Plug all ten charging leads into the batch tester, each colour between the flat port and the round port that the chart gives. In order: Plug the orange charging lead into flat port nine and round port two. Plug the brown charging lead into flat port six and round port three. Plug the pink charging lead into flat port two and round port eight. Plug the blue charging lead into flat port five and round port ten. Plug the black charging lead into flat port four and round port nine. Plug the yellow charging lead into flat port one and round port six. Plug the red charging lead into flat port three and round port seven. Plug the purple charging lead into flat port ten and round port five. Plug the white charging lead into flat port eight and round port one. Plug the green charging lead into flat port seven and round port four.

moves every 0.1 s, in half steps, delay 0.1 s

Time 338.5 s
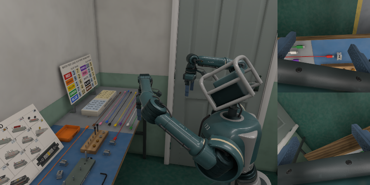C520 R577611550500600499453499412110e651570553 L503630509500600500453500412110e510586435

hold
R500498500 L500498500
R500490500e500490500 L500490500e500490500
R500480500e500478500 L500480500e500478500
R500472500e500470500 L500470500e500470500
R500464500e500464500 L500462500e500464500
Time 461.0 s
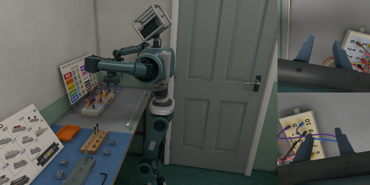C520 R454625686502599517598501480045e513563723 L449626582496599484402499521045e432556520

R564524480529500492500 L550528414470500506500
R544520485520500493500 L537526437477498504500
R528518489510500495500 L523522462487498501500
R515512495503500497500 L512514481
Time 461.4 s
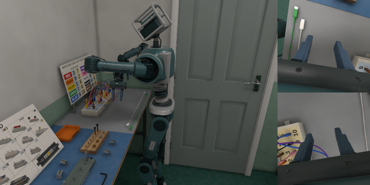C520 R466629683507593536598501480045e510564722 L459631565492593464402499520046e432557521

R505506498501500498500 L507506494
L503502499
R500500500
hold
B496499500
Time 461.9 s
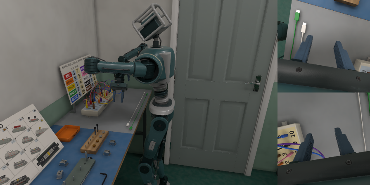C520 R468631682507593536598500480045e509565722 L460632564492593464402500520046e432558520

B483497500
B469494500
B461493499
B463493499
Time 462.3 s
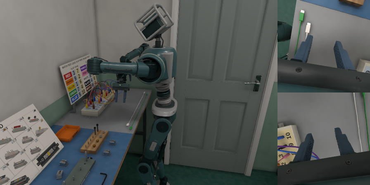C520 R477631682508593536598500480045e520565721 L469632564493593464402500520046e443558520

B475495500
hold
hold
hold
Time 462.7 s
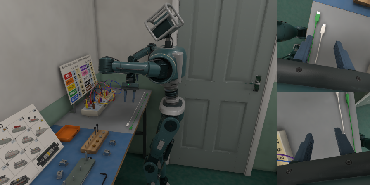C520 R487630682507593536598501480045e528565721 L479632563492593464402499520046e450558520

hold
hold
hold
hold
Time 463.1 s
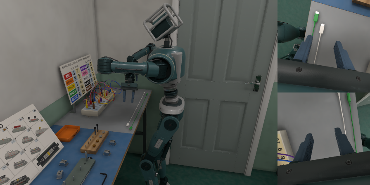C520 R486630682507593536598500480045e527565721 L478632563492593464402500520046e450558520

R509504510507500498500 L499508497496500500500
R520508525514500497500 L500516496490500503500
R535518542524500494500 L498530493483500504500
R549530557533500491500 L498540489476500506500
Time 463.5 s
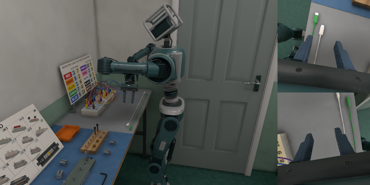C520 R488631684508591541598500480045e527565721 L478634563492591460402500520046e449560522

R560544572540500490500 L497554486467500507500
R566556579542500491500 L498562484460500508500
R563568576542500491500e501532498 L498566484460500510500
R554576566538500491500 L498564484460500508500
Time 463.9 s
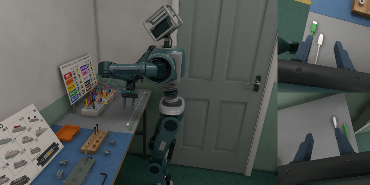C520 R500641699513575565598500480045e531571722 L477646560488579439402500520046e448569537

R543572551531500493500 L499556487466500506500
R531564536521500495500 L500544489474502507500
R517548522511500498500 L499530491481502505500
R509532510504500500500 L500518496489500502500
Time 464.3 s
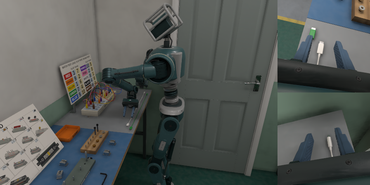C520 R510657711517556581598500480045e528579720 L477658557484559421402500520046e450582550

R505516504 L501510498496500500500
R502504501500500500500
R500500500 L500500500
hold
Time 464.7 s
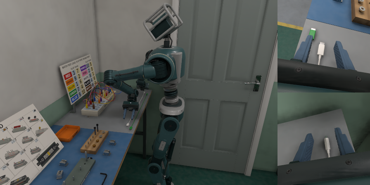C520 R511661713517554582598500480045e527582720 L477660556483554418402500521046e451585553

hold
hold
R498504499500500500478 L500504500500500500481
R499510497500500500472 L498510499500500500475
R499518497 L498520499
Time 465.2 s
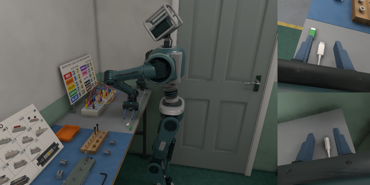C520 R511662713517554582598500480035e526582720 L477661556483554418402500521039e451585553

R499524497 L500526500500502500500
R499530497 L499528502
R501532498 L499530502
R501528498 L498528499
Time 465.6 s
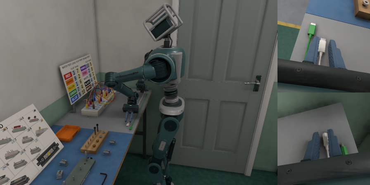C520 R511667712517554582598500480017e524585718 L477667556482554418402500521021e453589554

R498522499 L500522500
R498514499 L500516500
R500508500 L500510500
hold
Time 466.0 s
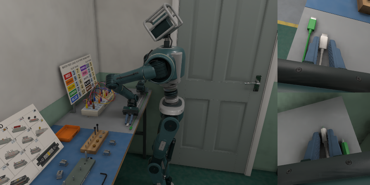C520 R510671712517554582598500480017e522588716 L477671556482554418402500521021e454592555

hold
R500506500498500499483 L500504500502502501479
hold
hold
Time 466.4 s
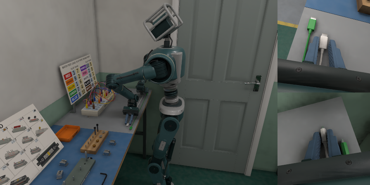C520 R511671712518554582598499480012e522588716 L477671556481554418403500522017e454592555

hold
hold
hold
R494492498 L494494504
R490474494499498504500e502480505 L493480508e493478502
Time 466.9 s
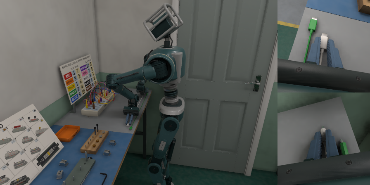C520 R511671712518554582598499479010e522588716 L477671556481554418403500522015e454592555

R482448486496500509500e506468511 L493458512505500498500e488460498
R474430477494504517500e516460515 L490440520510500497500
R458416469491508529500 L483426528517498496500
R441410464488510536500 L475416537524500494500
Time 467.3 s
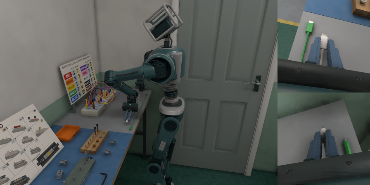C520 R507661709514558580598506479010e524582719 L475663559482558421403500522015e451584554

R426414459483512543500 L466416545531500493500
R417422455480514546500 L456422552538500491500
R407432453478516547500 L445428558540500490500
R397440451476518546500 L438436562540500490500
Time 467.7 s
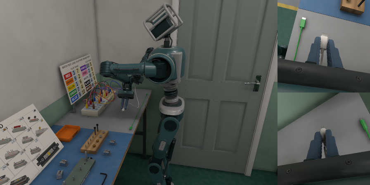C520 R492642700501570571589532467010e526574721 L468644569486576437402500522015e448567543

R390448451475518544500e462476487 L432444566542500491500
R388454450473518541500e455476483 L427450568542500491500
R386462450472520540500 L423456571542500491500
R385468449470522540500 L421462572545500489500
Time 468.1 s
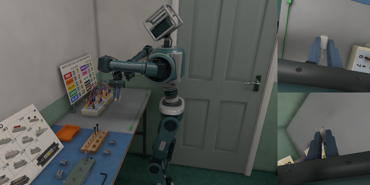C520 R468630688485581557569550448010e519569718 L453631583492593464402500522015e448559531

R383474448467522536500 L418472573547500490500e501508475
R381482448462524537500 L415480575549500489500e500516483
R380490449460526538500 L418490573552500488500
R382498450456526537500 L419500572554500489500
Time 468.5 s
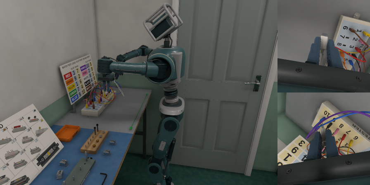C520 R439624674468588536539547421010e506570711 L432624601501600504402500522015e448563526

R390510453451528533500 L428516564554500489500
R401520457449530532500 L439530558552500488500
R421540465453526527500 L456550543542498491500
R441558475460520521500e497544490 L471564532533498493500
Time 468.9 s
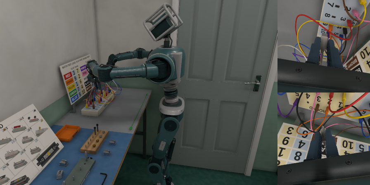C520 R418625665455588514514523404010e501575706 L418627613509592538402500522015e448573526

R463576486473514515500e501544492 L484576520521500495500e507554509
R481588493484508509500e504546491 L495582509510500497500
R494588498492504503500 L499574504
R499576502 L501560503
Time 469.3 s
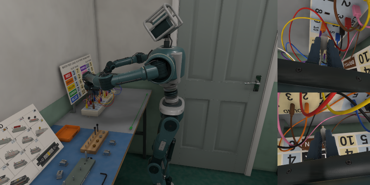C520 R409640660446584500501501400010e500585704 L413642617512584553402500522015e450585528

R502554501 L500542500
R502534501 L501528498500500500500
R502516501
R502506501 L500504500
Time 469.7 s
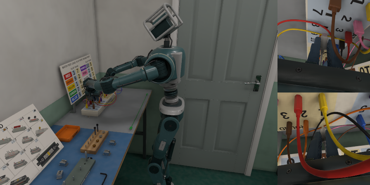C520 R409652660445584500500500400010e501591702 L413652617512584553402500522015e451591530

hold
hold
hold
hold
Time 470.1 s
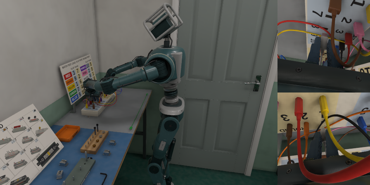C520 R409653660445584500501500400010e501591702 L413652617512584553402500522015e451591530

R498504499 L502506501
R498508499 L502510501
R498510499 L502512501
R498510499 L500512500
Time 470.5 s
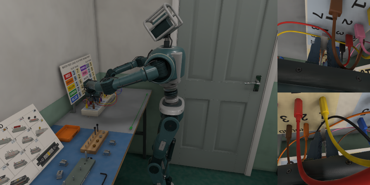C520 R409654660446584500501500400010e501592701 L413654617512584553402500522015e451591530

R500512500 L500514500
R500514500 L500514500
R500518500 L500518500
R502524501 L500522500
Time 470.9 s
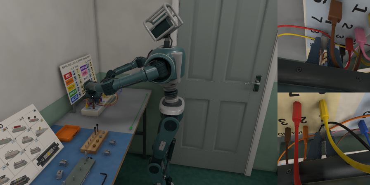C520 R408656660445583499501500400010e501593701 L414656617512584553402500522015e452593531

R506536502 L499532497
R507548503 L500542496
R506542502 L500538496
R506530502 L500532496
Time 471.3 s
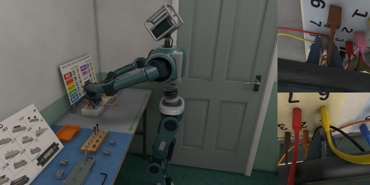C520 R409659660443582500501500400010e501595700 L413658617512583554402499522015e452595532

R504518501 L499518497
R502504501e497488503 L501506498
R502502501 L500504500
hold
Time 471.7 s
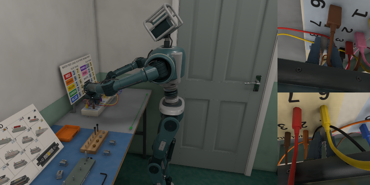C520 R409659660445583500501500400010e500594700 L413658617512584553402500522015e452595531

L501502498
R502502501
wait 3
R502502501501500498510 L501502498500500500510
R502502501501500498509 L501502498500500500508
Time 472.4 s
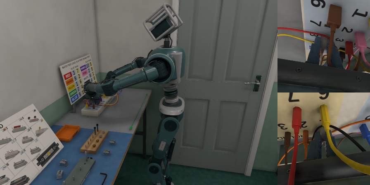C520 R409659660445584500501500400010e500594700 L413658617512584553402500522015e452594531

hold
L499502502
R500496500 L499498502
R500482500 L500486500
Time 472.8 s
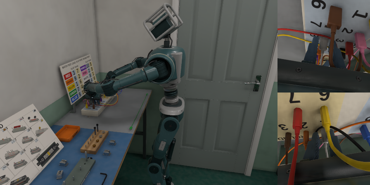C520 R409659660446584500501500400019e500593700 L414659617512584553402500522023e452595531

R500464500 L500470500e492478493
R500436500 L499446502
R502416501503498499500 L502426501498500499500
R513404505510494495500 L505412493493500502500
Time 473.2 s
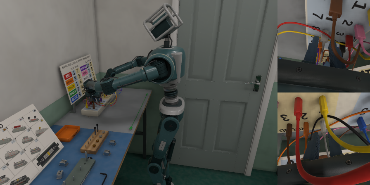C520 R409651660446584500501500400019e501590702 L414652617512584553402500522023e451590529

R528406511521490491500 L514410482483500504500
R549426519534482483500e499442513 L527422468472500506500e489426485
R569450527545474477500e505442515 L541442454460500508500
R591472535552470471500 L557466436449500510500
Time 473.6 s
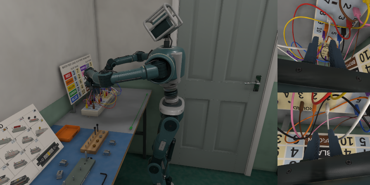C520 R415631663451587509510516402019e501579706 L417633613509590542402500521023e449577525

R610488543554470465500 L569484422442500512500
R620500544552470460500 L579498413444500513500
R626508546548472459500 L583506408446500511507e503456499
R629514548542474458500 L583514408447500510500
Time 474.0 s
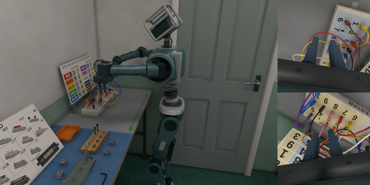C520 R437627672467588535539546420019e505571710 L431628597500600504402500521023e449564523

R630518546538474457527e534490522 L584518410449500510523
R630526546535476454500e533498519 L586524411451500509500
R626528545533478453500e526490516 L585530413451500509500
R627534543530480451500e521490512 L583534414451500509500
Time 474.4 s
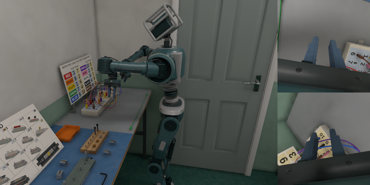C520 R466631683484581556568550446030e513569715 L450632578492594466402499521023e449559524

R625538542528480449500e518506509 L581540418451500509500e495510558
R623546541526482444500e513524505 L578546421451500509500e496516576
R618556539524484443500e506534502 L574554426454500508500e499546575
R606564537519486450500e503538499 L566564435461498506500
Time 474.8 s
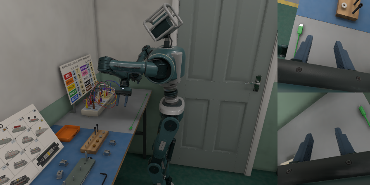C520 R493639692503569572590529468046e517570717 L468640559485575435402499521046e448561536

R591570531517490457500 L555568446469498507500
R570570523512494470500 L541564460479500505500
R550564515505496482500e503546493 L527558474489500502500
R529548509e506532496 L516544487
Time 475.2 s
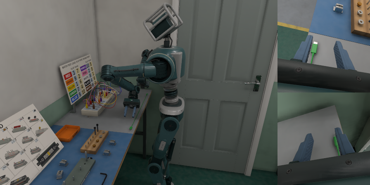C520 R513654700516556581598503479046e517580716 L480654547482556419402500521046e449578548

R513530505501500498500e501520496 L508526495
R504514501 L503512499501500498500
hold
R500500500
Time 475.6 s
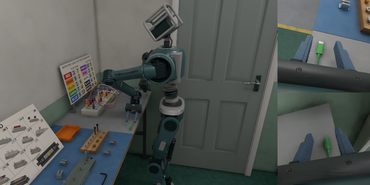C520 R517661701517554582598500480046e518585715 L482660545482554418402500521046e450584549

hold
R500502500500500500478 L500502500500500500481
R500506500 L501506498
R501510498500500500471 L501510498500500500477
R501518498 L501518498
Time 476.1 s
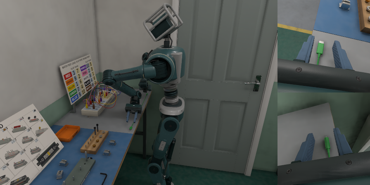C520 R517662701517554582598500479032e517586715 L482661545483554418402500521031e450584549

R499526497 L499526497
R498530499 L499530497
R500532500 L501532498500502500500
R500528500 L500528500
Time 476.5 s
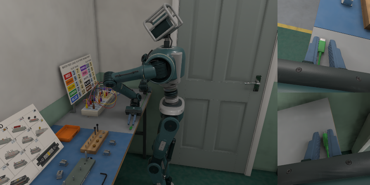C520 R517667701517554582598500479017e516589713 L482666545483554418402500521021e451588550

R501522498 L500522500
R498514499 L500514500
R500508500 L500508500
L500506500
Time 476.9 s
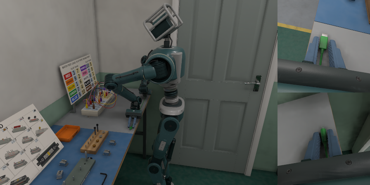C520 R517671700517554582598500479017e515592712 L482671544482554418402500522021e452591550

R500506500497500501483 L500506500502500501479
hold
hold
hold
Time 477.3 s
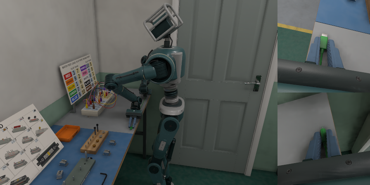C520 R518671700518554582598500479011e515592712 L483671544482554418402500522015e453591551

hold
hold
R492494499 L494494504
R488478498497498503500 L491480507504500500500
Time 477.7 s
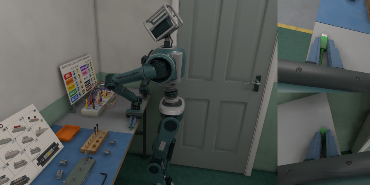C520 R518671700518554582598500479010e515592712 L483671544482554418402500521015e453591551

R483450494496500509500 L491456513507500498500
R475430486495504518500 L489436522510500497500
R459418484492508527500e517444522 L480422531517500496500e482420476
R442410484487510534500 L467414541526500493500e484408459
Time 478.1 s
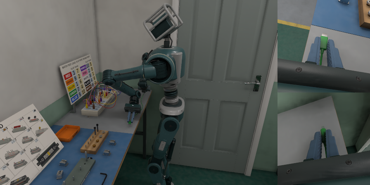C520 R512659698513559580597509478010e517586715 L480660548483560422402500522015e450583548

R427412485483512543500 L458418548533500491500
R416420485481514549500 L449422553538500491500
R403428486478516547500 L438430560540500492500
R393438489476518546500 L431438563540500492500
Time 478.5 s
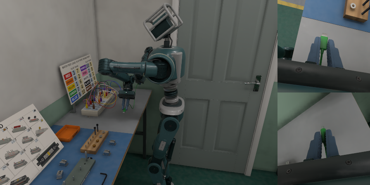C520 R495640694499572569587535465010e524573720 L470642560487580441402500522015e448563536

R388446491474520546500 L425446567540500490500e512458442
R385452492473520543500e498476499 L421450570540500490500
R381460492471520542500e489482496 L417458571542500491500
R379468492467520541500e485488494 L414466572542500491500
